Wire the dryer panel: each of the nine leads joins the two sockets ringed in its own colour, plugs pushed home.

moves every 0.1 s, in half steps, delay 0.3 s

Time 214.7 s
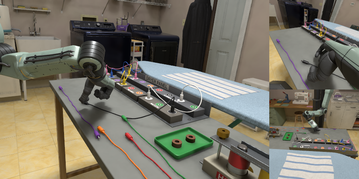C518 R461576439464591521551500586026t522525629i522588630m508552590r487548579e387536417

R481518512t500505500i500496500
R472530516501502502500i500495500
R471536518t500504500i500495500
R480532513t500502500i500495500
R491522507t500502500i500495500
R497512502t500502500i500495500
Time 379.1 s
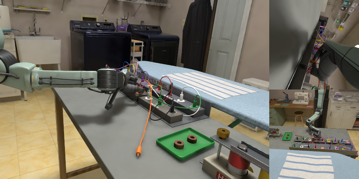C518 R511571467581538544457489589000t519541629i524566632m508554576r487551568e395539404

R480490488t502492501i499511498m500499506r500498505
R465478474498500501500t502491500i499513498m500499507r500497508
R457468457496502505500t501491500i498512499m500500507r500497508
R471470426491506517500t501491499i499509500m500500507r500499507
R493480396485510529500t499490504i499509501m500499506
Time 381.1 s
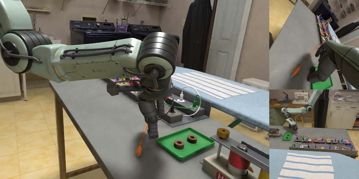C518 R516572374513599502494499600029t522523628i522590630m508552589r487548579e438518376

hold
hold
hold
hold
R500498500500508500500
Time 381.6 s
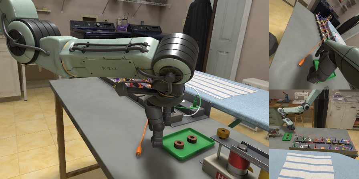C518 R517572369507600500496500600029t522523628i522590630m508552589r487548579e441515374

R500496500500516503500t500504500i500496499m500500499r500500499
R497492500501530504500t500501500i500499500m499500500r500500501
R496488501499544506500t500503500i500497500r500501500
R493488501501560507500t501509498i501492498m500500497r500501497
R492488499502574509500t500500501i500500501m500500501r500500501
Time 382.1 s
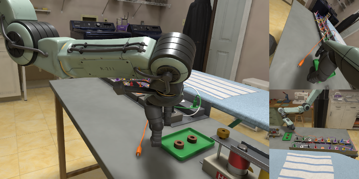C518 R517572369506600499505500600027t522524628i522588630m508552589r487548579e438517374

R490490500505580509500t500498501r500499501
R490492500506580508500i499505501
R490494500505578506500
R490494500506578505500
R490496500508576504500
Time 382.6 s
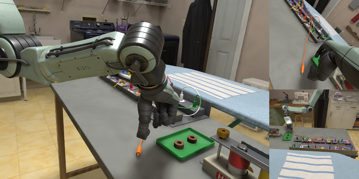C518 R515569368497600500565501576024t522526629i522587631m508552590r487548580e423528380

R490498500508576504500
R490498503508574504500
R490498503508570501500
R488500501508568501500
R490502503509568498500
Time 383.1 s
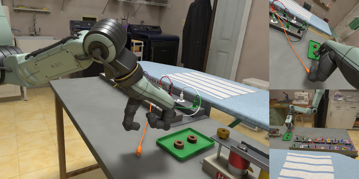C518 R512567369496599509598502520026t522525629i522588630m508552590r487548580e411534387

R491502502508566497500
R490502503508564497500
R490502503508564497500
R491504505506564498500
R491506505505564496500
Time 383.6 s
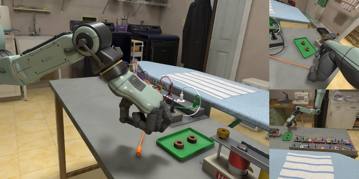C518 R509567369507598518587503451026t522525629i522588630m508552590r487548580e398538396

R491506505505564494500
R491506505505566494500
R491506505505566494500
R491508505502566493500
R491510505502568493500
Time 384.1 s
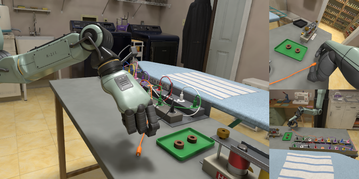C518 R508568370521596516548504412026t522525629i522588630m508552590r487548580e396539399

R492510506501570492500
R491514507499572493500
R492516509499572493500
R493518508498570494500
R494518505498562494500
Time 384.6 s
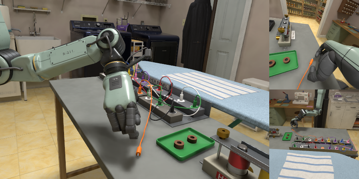C518 R505570371535594500486505401026t522525629i522588630m508552590r487548580e402538402

R496518505499550496500
R497514502499536498500
R498510501500522500500
R498506501500512500500
hold
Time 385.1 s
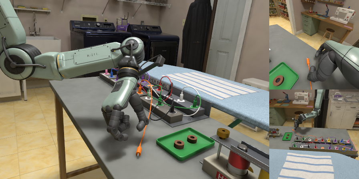C518 R503575371534591476432506427026t522525629i522588630m508552590r487548580e416534405

hold
hold
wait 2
R507510492498508501500t500504500i500497500
R515518486498518504500t500505500i500495500
R521526481496526505500
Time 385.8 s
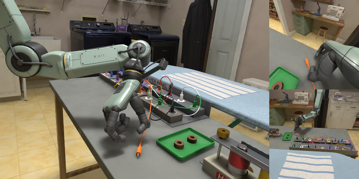C518 R503576371532590471425506435026t522525629i522588630m508552590r487548580e420532405

R522532480496528505500t500503500i500495500
R518530484498522504500i500495500
R510524490500514503500
R502514496t500502500i500495500
Rt500502501i500496501
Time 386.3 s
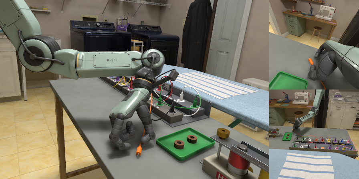C518 R507583367522590463413501451017t522531629i523582630m508552590r487548580e435524404

Ri500496501
Rt500503501i501496501
Rt500504500i501495500
hold
Rt499504500i500495500
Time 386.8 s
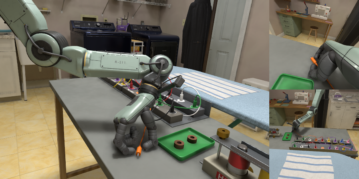C518 R508584366520590462411501455012t522533628i523576630m508552590r487548580e437523403

R499510498
Rt499503501i500496501
Rt499503501i500496501
Rt499499500i499500500
Rt500503499i501497498m500500498r500501498
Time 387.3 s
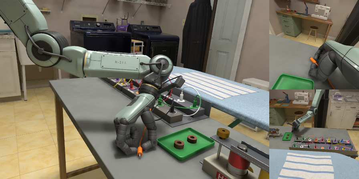C518 R508584366520590462411501455005t523537628i524570630m508552590r487548580e437523403

Rt500508497i501493496m500499496r500500496
Rt501510496i502491495
Rt500509497m500500496r500500496
Rt500510497i501491496m500500496r500500497
Rt500509498i501492497m501500496r500500497
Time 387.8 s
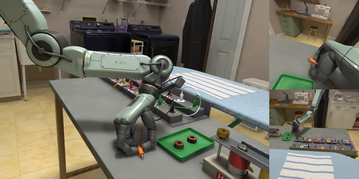C518 R508584366520591462411501455002t523539627i525567629m508552588r487549578e437523403

Ri502491497m500500496r500501497
Rt501509497m500500496r500501497
hold
Ri501491495m500500497r500501497
hold
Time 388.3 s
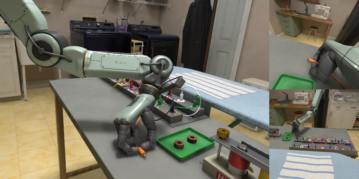C518 R508584366520591462411501455000t523541627i525566629m508552582r487549572e437523403

R498504501500496500500t502514495i502487493m500501498r500501498
R498496501500492500500t502515494i502486492m500502498r500502499
R498480507501484502500t502516494i503485492
R499458516501472502500t502515494i503486492r500501499
R501444527501460502500t502510496i501489494m500501499
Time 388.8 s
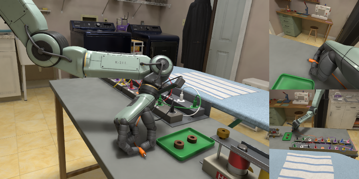C518 R508584366520590462411501454000t523541627i525566629m508552577r487550568e437523403

R502438539501450502500
R504434548502440503500t503512494i503488493
R507434558502432506500t503514493i503486491
R507436568502424506500t503516492i502484490
R509442574502420509500
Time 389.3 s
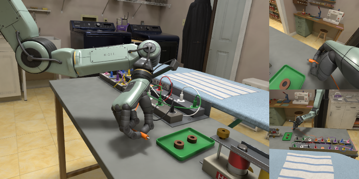C518 R508573372529592472429500430000t522542628i525566630m508554575r487552567e426529406

R510448575500416510500
R513456579500414510500
R512464581499414511500
R512470581497414512500
R514474583494414512500
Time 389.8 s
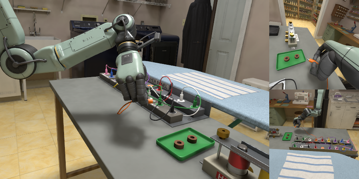C518 R511556391533595497493499400000t522542628i526566630m508554575r487552567e412535408

R514480583493414511500
R514484583490412510500
R515486585487412510500
R515490585485412507500
R515494587485412504500
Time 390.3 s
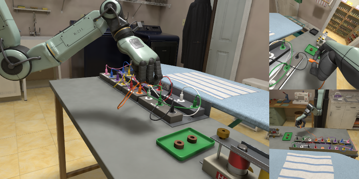C518 R514549414515598513567499426000t522542628i526566630m508554575r487552567e408536409

R515496587484414502500
R512498587482414499500t504516492
R512500587481414495500
R512504587480416490500
R512506587479416486500
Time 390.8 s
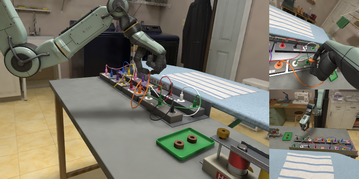C518 R517546437501600503600499500000t522542628i526566630m508554575r487552567e415534412

R511510585481416482500
R508512585483418478500
R507514581485422474500
R506516576487426470500
R504518570493432468500
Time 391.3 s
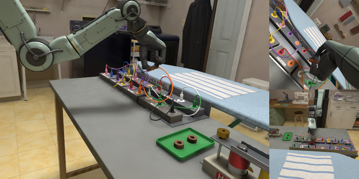C518 R521548460516598486569499572000t522542628i526566630m508554575r487552567e422530417

R506520566496438465500
R505524559500442464500
R503526556504446466500
R504532550506450468500t505517492
R503536546508454468500
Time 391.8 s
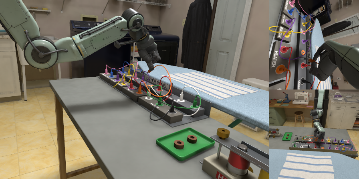C518 R525552481550587497508499600000t522542628i526566630m508554575r487552567e423529420

R502540539511462471500
R502540526508472478500
R502536516506482485500t503513494i502488493
R500528510t499510496i501490495r500501499
R498518504502496499500t499508497i500491496
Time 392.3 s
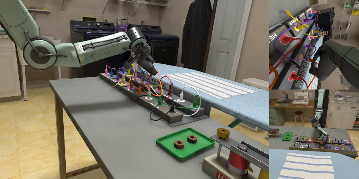C518 R526560496568568528464499593000t524542628i526566631m508554575r487552567e423529420

R498508501t499510495i499490494
Rt501510496r500499500
Rt501509496i501491495
Rr500499501
hold
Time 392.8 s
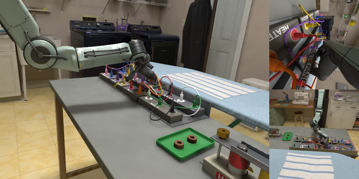C518 R527566498570562536456498590000t522541629i525566631m508554575r487553566e423529420

hold
R497500500503500488500
R494502499507502477500
R492504499510500474500t501510496i502490495
R493502498510500474500t501509496i502491495
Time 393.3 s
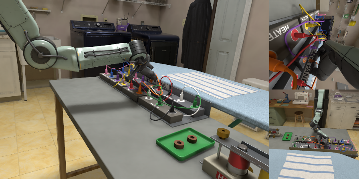C518 R527566498571561536456499590000t522541629i525566631m508554575r487552567e422530419

R496502498508500478500
R497506500506500485500
R499508498t501510496i501490495
R499512498t501509496i501491495
R500512500
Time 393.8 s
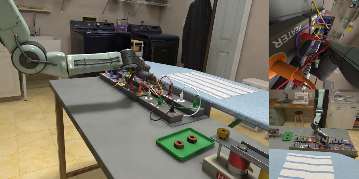C518 R526565498582541540456501590000t522541629i525566631m508554575r487552567e415533416

R500512500
R497508500
R496508498t502510496i502490495
R496508498t502512495i502488493m500500501
Rt503514494i503487492
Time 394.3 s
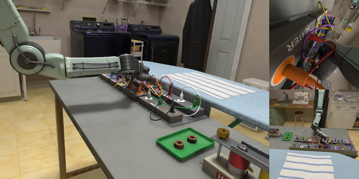C518 R526568498583539540456501590000t522541629i525566631m508554575r487552567e415533416

R500506500t503515493i503485491
Rt503517492i504483490
Rt504521488i505479486
Rt505528483i506474480
R500506497t506529482i507473479
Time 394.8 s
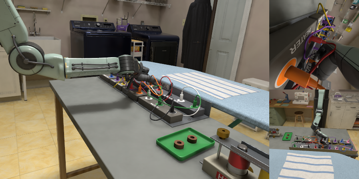C518 R525568498583539540456501590000t521542629i525566632m508554576r487552567e414533416

hold
R499510498i507472478
R499516498
R499520498
R499526498
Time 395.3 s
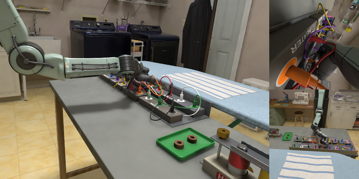C518 R525569497583539540456501590000t521542629i525566632m508554576r487552567e414533416

R500530497
R500530497
R500534497
R500534497
hold
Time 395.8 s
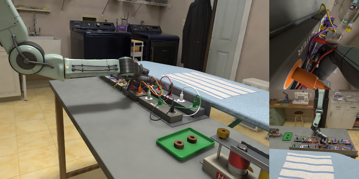C518 R525570497583539541456500590000t521543629i524566632m508554576r487552567e414533416

hold
R499518498
R499504498497500500500
R500498497
R500494497
R500494497
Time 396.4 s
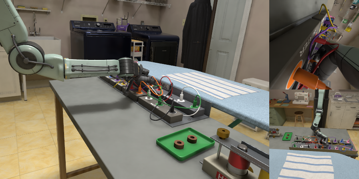C518 R525570497583539540456500590000t520543628i524566632m508554576r487552567e414533416

R499494498t506529481
hold
R499496498
hold
hold
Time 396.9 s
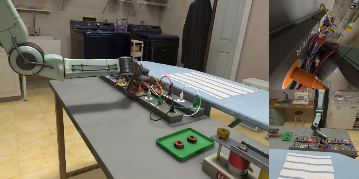C518 R525570497583539540456501590000t521543629i524566632m508554576r487552567e414534416

R499500498i507471478
R499504498t503521490i504480487m500499502r500499502
R499506498t500499504i499504502m500500505r500497507
Rt498479509i496526507m500497510r500498508
Rt499473508i495531507m500498510r500499507
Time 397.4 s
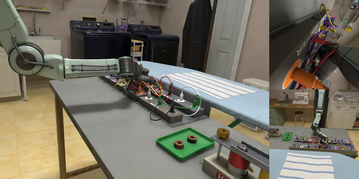C518 R525570497583539540456501590000t521543629i524566632m508554576r487552567e414534416

R501502502t498474506i495529505m500499507r500499507
R492494496t499489502i497518501m500501504
R480488490t500498500i498510500r500500503
R462474484500502500500t501501500i499505500
R448460479501504502500i499500500
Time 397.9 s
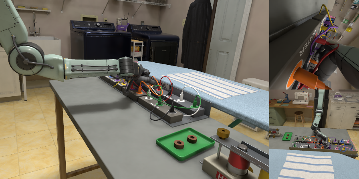C518 R525570497583539540456501590040t519516639i519598640m508552588r487548578e414534416

R443448478502512503500i500497500
R443438481502520506500i500496500
R443444486503526508500i501493500
R448458492505528509500i501494500
R452468494506530508500
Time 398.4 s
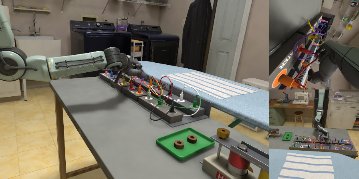C518 R513561492584541535462500593042t520516639i519603640m508553589r487549580e401538411

R454472493506530508500i500498500
R454478493506528508500
R457482493506528508500
R457484493508528507500
R457486493508528507500
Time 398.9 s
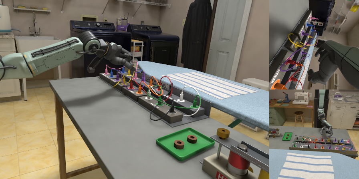C518 R498550488587548511491493599039t520516639i520596640m508553589r487549580e384540405

R455486494508528507500
R454486493506530505500
R453484491508530507500
R447482490509532505500
R444480490511536504500
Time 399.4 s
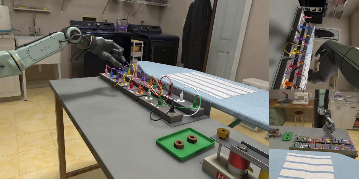C518 R487546486585553493516487598039t520516639i520596640m508553589r487549580e378540400

R447478490511534504500
R453480491509528505500
R465486494506520505500
R479492496504514502500
hold
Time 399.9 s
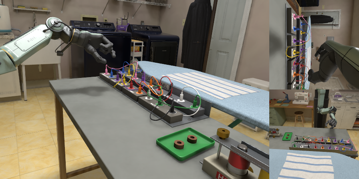C518 R470540482577558473547479586039t520516639i520596640m508553589r487549580e378540398

R497500500
R500500500
hold
hold
hold
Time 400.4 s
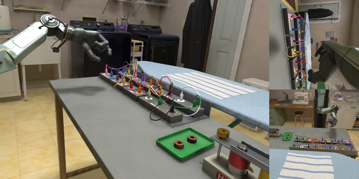C518 R467539481574560470552477582039t520516639i520596640m508553589r487549580e378540398

hold
hold
hold
hold
hold
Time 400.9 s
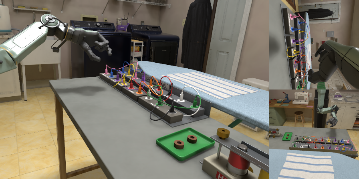C518 R467539481574560470552477582039t520516639i520596640m508553589r487549580e378540399

done
